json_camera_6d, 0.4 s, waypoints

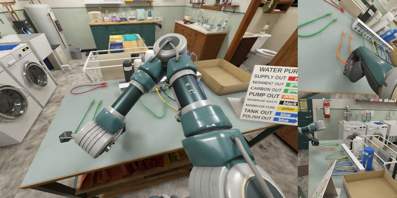R -152 173 491, 0 73 68, 0 -68 73, 0, tips 17 37 107, 19 54 108, 7 45 63, -10 43 56, -22 42 51. Base. Head -36 43. Camera 1380, 0 -73 -68
{"arm": {"position": [-0.152, 0.173, 0.491], "rotation": [-1.000, 0.002, -0.002, -0.002, -0.683, 0.731], "gripper": 0.000, "thumb": [0.017, 0.037, 0.107], "index": [0.019, 0.054, 0.108], "middle": [0.007, 0.045, 0.063], "ring": [-0.010, 0.043, 0.056], "little": [-0.022, 0.042, 0.051]}, "base": [0.000, 0.000, 0.000], "head": [-0.627, 0.749]}

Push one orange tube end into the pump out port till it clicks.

{"arm": {"position": [-0.147, 0.233, 0.492], "rotation": [-1.000, 0.002, -0.001, -0.003, -0.681, 0.732], "gripper": 0.000, "thumb": [0.019, 0.045, 0.102], "index": [0.020, 0.046, 0.104], "middle": [0.007, 0.045, 0.063], "ring": [-0.010, 0.043, 0.056], "little": [-0.021, 0.041, 0.051]}, "base": [0.000, 0.000, 0.001], "head": [-0.626, 0.749]}
